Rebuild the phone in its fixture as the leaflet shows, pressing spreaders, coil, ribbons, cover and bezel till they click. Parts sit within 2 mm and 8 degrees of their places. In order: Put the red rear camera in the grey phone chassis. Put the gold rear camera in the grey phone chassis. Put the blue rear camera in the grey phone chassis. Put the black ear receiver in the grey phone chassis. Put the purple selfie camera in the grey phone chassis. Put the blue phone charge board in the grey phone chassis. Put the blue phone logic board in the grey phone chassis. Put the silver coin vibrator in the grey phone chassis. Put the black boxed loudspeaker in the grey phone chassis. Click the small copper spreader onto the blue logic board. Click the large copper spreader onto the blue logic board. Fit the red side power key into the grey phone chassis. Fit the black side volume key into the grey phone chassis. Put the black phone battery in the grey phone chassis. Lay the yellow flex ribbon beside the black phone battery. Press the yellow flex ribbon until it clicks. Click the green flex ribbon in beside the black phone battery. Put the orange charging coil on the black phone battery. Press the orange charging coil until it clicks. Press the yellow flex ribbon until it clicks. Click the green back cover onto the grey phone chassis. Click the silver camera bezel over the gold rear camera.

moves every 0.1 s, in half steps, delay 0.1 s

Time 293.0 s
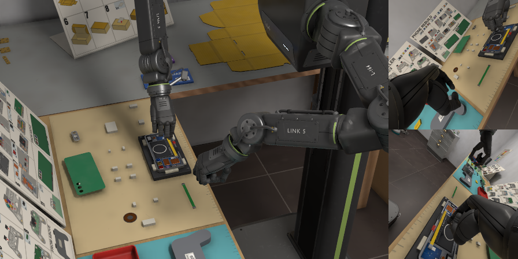C538 R482753578500600500522500403000t518537568i515540604m506536563r491534555l481533550e474652647 L509737512500600500600500492001t514471591i515451592m506464562r492466555l482467549e593665476

R496490534500516500500 L488518524500488500500t500501500e457506497
R491488548498522499500e501484542 L484530533498480499500e440512498
R490486553500526500500e501490563 L480536538498476499500
R490486560500528500500e502498574 L479540542500474500500
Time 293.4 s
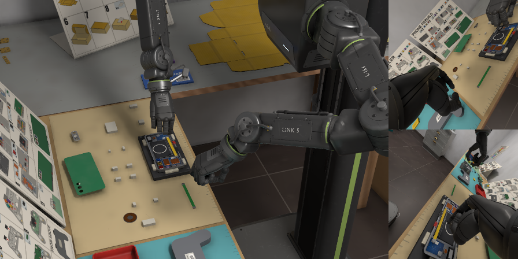C538 R481752582500600499514499401000t518537568i515540604m506536563r491534555l481533550e474649652 L507740515500600500600500499003t515472591i515449592m506464562r492466555l482467549e585666475

R487484574502534501500e507500590 L471550552500468500500
R485480589503542499500e515500612 L464562562500462500500
R482478597503546499500e524502618 L460570569499456502500
R483476602501548498500e534504626 L457572570499456502500
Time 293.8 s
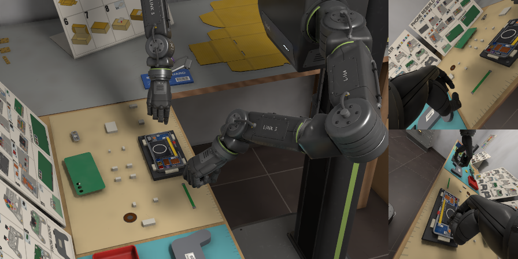C538 R479749594499600499494499400000t518537568i515540604m506536563r491534555l481533550e476650670 L502749524501600500598499518003t514472591i515449592m506464562r492466555l482467549e567673477

R485476602500548500500e544510627 L468566555499466502500
R487474601500548500500e555514626 L482556536499478502500
R488472599500548500500e566520623 L495536517
R488472599500550500500e577520623 L500518506
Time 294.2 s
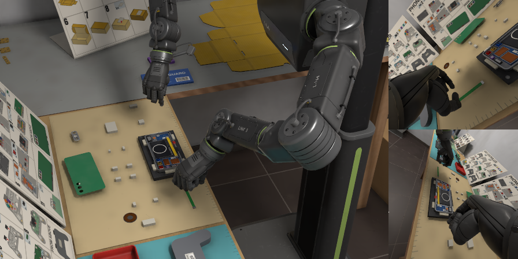C538 R476745611500600499466499406000t518537568i515540604m506536563r491534555l481533550e485652692 L497760532500600500594500535003t514472591i515449592m506464562r492466555l482467549e554682483

R485472600502550501500e587524617
R484472600503550499500e596532610
R482474597501548498500e603542599 L502500501
R483474595501548498500e606550590
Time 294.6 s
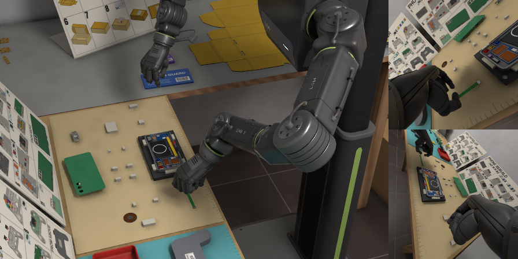C538 R473740627500600499441499419000t518537568i515540604m506536563r491534555l481533550e500657711 L497762533500600500593500536003t514472591i515449592m506464562r492466555l482467549e553682483

R484478583500542500500e594544567
R489482568502534501500e576532545
R495488544e547520525
R497494522502510501500e524510512
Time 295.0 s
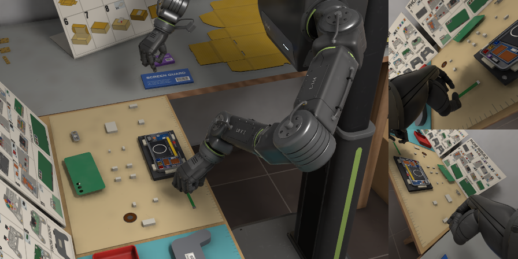C538 R470737640500600499424499435000t518537568i515540604m506536563r491534555l481533550e514663720 L497762533500600500593500536003t514472591i515449592m506464562r492466555l482467549e553682483

hold
hold
hold
hold
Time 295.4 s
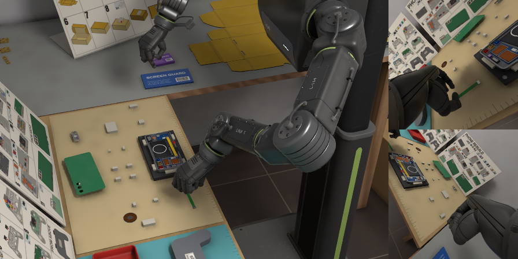C538 R470737642500600500423500437000t518537568i515540604m506536563r491534555l481533550e515664721 L497762533500600500593500536003t514472591i515449592m506464562r492466555l482467549e553682483

hold
hold
R503498497
L501498498
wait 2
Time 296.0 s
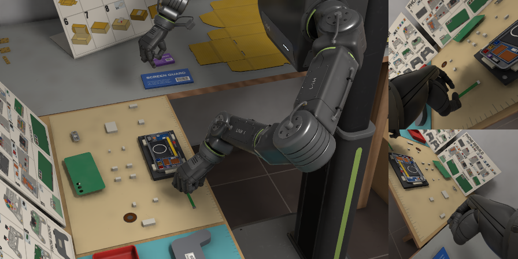C538 R470736642500600500423500437000t518537568i515540604m506536563r491534555l481533550e515664721 L497762533500600500593500536003t514472591i515449592m506464562r492466555l482467549e553682483

L503500499
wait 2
L501510504
L499520510500498500500
L498530514
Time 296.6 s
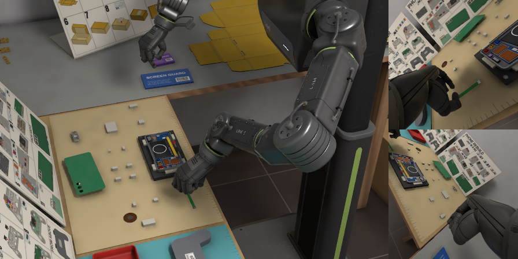C538 R470736642500600500423500437000t518537568i515540604m506536563r491534555l481533550e515664721 L497763533500600500593500536003t514472591i515449592m506464562r492466555l482467549e553683484

L498534512
L500528508500498500500
L501522504
L502512501
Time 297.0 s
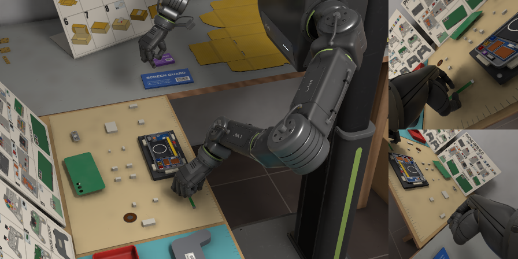C538 R470736642500600500423500437000t518537568i515540604m506536563r491534555l481533550e515664721 L496768535500600500593500537003t514472591i515449592m506464562r492466555l482467549e551687486

hold
hold
hold
Lt500494500i500506500
hold
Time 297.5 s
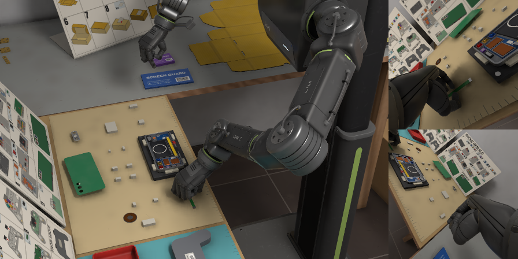C538 R470736642500600500423500437000t518537568i515540604m506536563r491534555l481533550e515664721 L496769535500600500593500538003t514472591i515449592m506464562r492466555l482467549e551687486

Li501506500
Lt500501499i500503499
L502496501t501499498i501503498m500500499r500500499
L502490501m500500498r500500498l501500499
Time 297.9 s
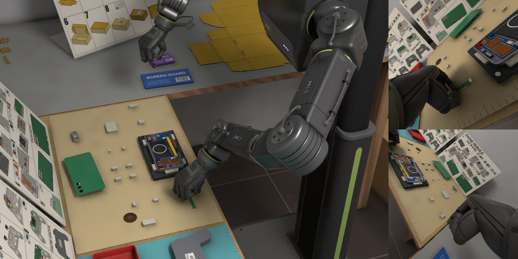C538 R470736642500600500423500437000t518537568i515540604m506536563r491534555l481533550e515664721 L496769535500600500593500538000t514469591i515454593m506464562r492466555l482467549e551687486

L500482500t500497499m500500498l501500498
L501478498m500500498r500500498
L503482499
L503488499
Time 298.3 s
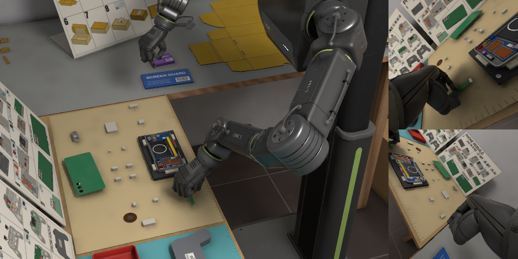C538 R470736642500600500423500437000t518537568i515540604m506536563r491534555l481533550e515664721 L496766535500600500593500538000t515469591i516454592m506464560r492466553l483467548e551686486

Lm500500498r499499499l500499499
hold
hold
L500490500
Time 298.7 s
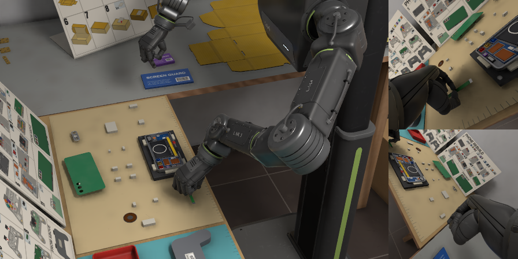C538 R470736642500600500423500437000t518537568i515540604m506536563r491534555l481533550e515664721 L496765535500600500593500538000t514469591i516454592m506464558r491466552l482466547e551686485

L499480502e494486498
L498468508
L495462517
L489466536
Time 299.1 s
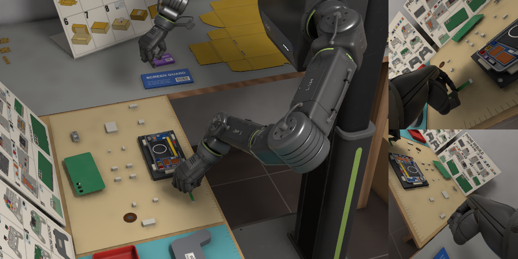C538 R470736642500600500423500437000t518537568i515540604m506536563r491534555l481533550e515664721 L496762535500600500593500538000t514468591i516454592m506464558r491466552l482466547e550683485

L483478555502502501500
L479488569e442512538
L477496573
L478496577501502498500
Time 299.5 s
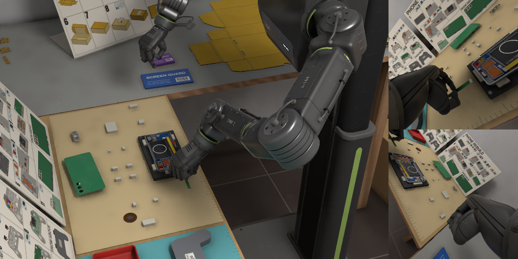C538 R470736642500600500423500437000t518537568i515540604m506536563r491534555l481533550e515664721 L492759544500600500593500537000t514468591i516454592m506464558r491466552l482466547e542685490

L477498579e432510556
L477498581502502501500e423494564
L475500580502502501500e417478570
L476500578e415466576
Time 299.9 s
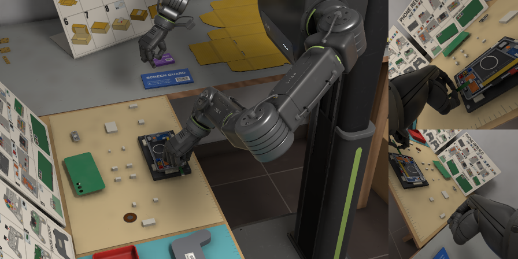C538 R470736642500600500423500437000t518537568i515540604m506536563r491534555l481533550e515664721 L488758557501600501593499536000t514468591i516455592m506464558r491466552l482466547e530685500

L476500578e421464580
L477500574e431468579
L478500571500502500500i500502499e443474576
L482504557e459486563
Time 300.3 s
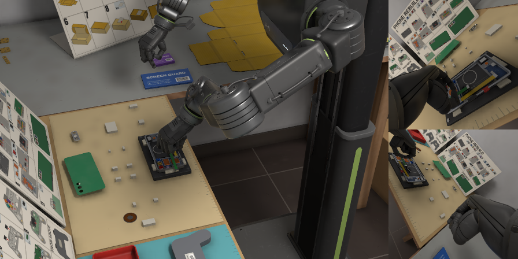C538 R470737642500600500423500437000t518537568i515540604m506536563r491534555l481533550e515664721 L484759570501600501593499536000t515467590i516456591m506464558r491466552l482466547e518680513

L486508544i500501500e473496546
L494512525i500501500
L498514512502500501500
L501514503t500499499
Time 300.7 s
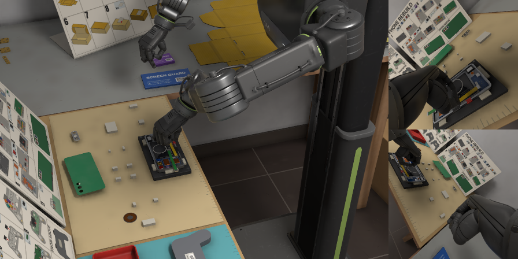C538 R470737642500600500423500437000t518537568i515540604m506536563r491534555l481533550e515664721 L481761577501600501594499535000t514467590i516456591m506464558r491466552l482466547e515680519

L504512499
L504508499
hold
hold
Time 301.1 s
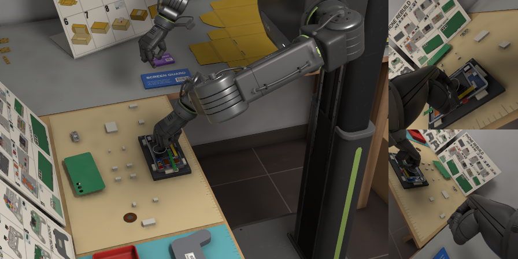C538 R470736642500600500423500437000t518537568i515540604m506536563r491534555l481533550e515664721 L481763577501600502594499535000t514467590i516456591m506464558r491466552l482466547e515681520

hold
L503488497
L505478491
L509472471500504500500t501500500i500499500m500500501r500500501l500500501
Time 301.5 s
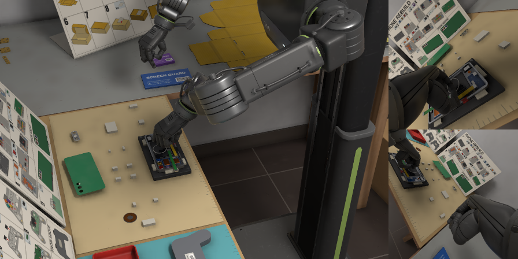C538 R470737642500600500423500437000t518537568i515540604m506536563r491534555l481533550e515664721 L481761577501600502594499535000t514467590i516456591m506464558r491466552l482466547e515681519

L516474448497506501500t500503500i499496500m500500502r500500502e517466453
L520480429497508501500t500504501i499494501r500501503l500500501
L518482422497508501500t500504501m500500502l500500501
L516486429i500497500r500500502l500500501
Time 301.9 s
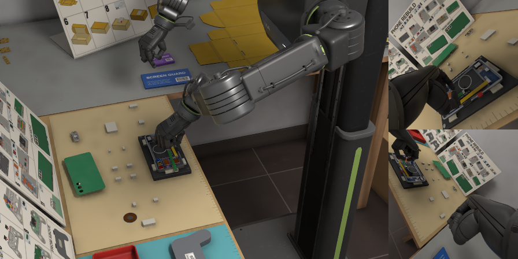C538 R470736642500600500423500437000t518537568i515540604m506536563r491534555l481533550e515664721 L484758567500600500595500531000t515470590i515451592m506464560r491466555l482466548e519676510

L513490445498506499500m499500502l500500501
L509494465
Lm500500502
hold
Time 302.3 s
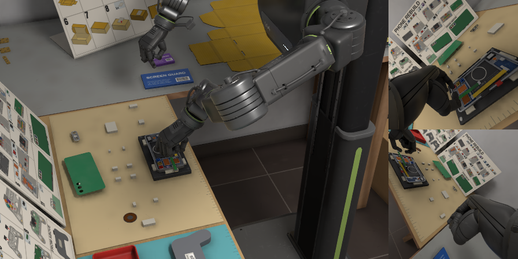C538 R470736642500600500423500437000t518537568i515540604m506536563r491534555l481533550e515664721 L485756560500600500596500529002t515472591i515450592m505464562r491466556l482466549e523673504

hold
hold
L501510504500498500500e493504510
L499522510500496500500e488514519
L500532515500494500500
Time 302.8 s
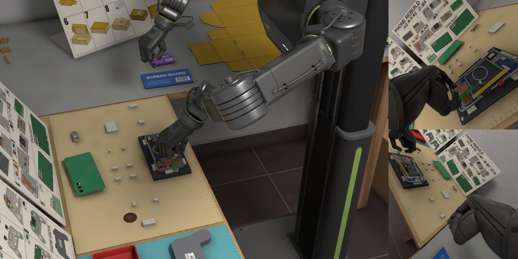C538 R470736642500600500423500437000t518537568i515540604m506536563r491534555l481533550e515664721 L485757560501600500596500529002t515472591i515450592m506464563r491466556l482466549e522674505

L500534515499494502500
L501530511
L503522505
hold
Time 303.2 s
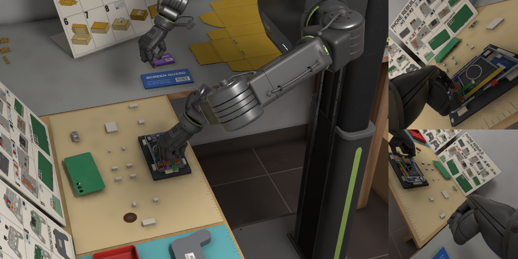C538 R470737642500600500423500437000t518537568i515540604m506536563r491534555l481533550e515664721 L484763563500600499595500532002t515472591i515450592m506464563r491466556l482466549e521678508

L503506499502500501500
hold
L503500499
hold
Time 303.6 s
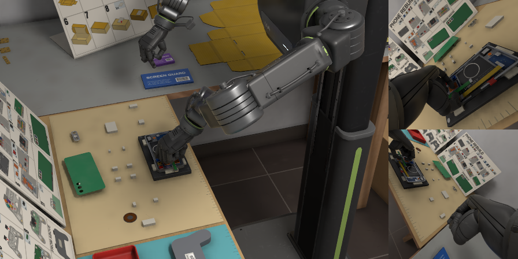C538 R470737642500600500423500437000t518537568i515540604m506536563r491534555l481533550e515664721 L485764563500600500595500532002t515472591i515450592m506464563r491466556l482466549e521679508

Lt500497500i500503500l501501501
Lt500495500i500505500
hold
Lt500496500i501505500
Lt500500499i500501499
